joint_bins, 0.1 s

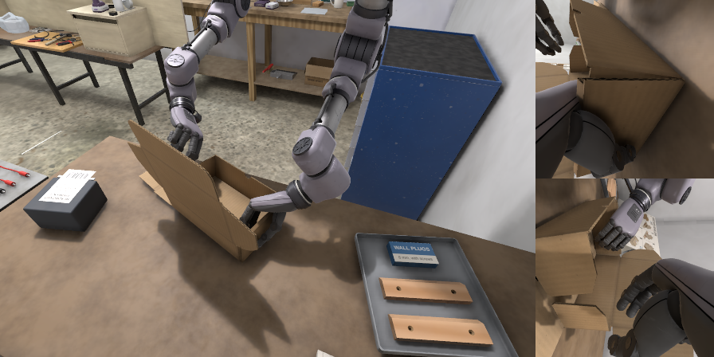R joints -41 0 115 77 -32 -144, 283 -146 118, 80 -6 -59, 23 95 21, 31, tips 14 24 124, 23 70 125, 5 70 125, -11 40 66, -27 38 59. L joints -18 -6 93 48 -53 -138, 346 112 25, 67 -6 -74, 13 99 4, 4, tips 14 -39 123, 21 -57 124, 5 -58 125, -12 -58 121, -31 -62 109. Torso joints 704. Base. Camera 660 284 561, -66 -31 -69, -43 90 1

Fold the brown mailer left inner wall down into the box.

128 128 128 128 128 128 83 128 128 128 128 128 128 128 128 128 128 128 128 128 128 128 130 127 127 122 123 136 0 128 128 128 128 128 128 128 128 128 128 128 128 128 128 128 128 128 128 128
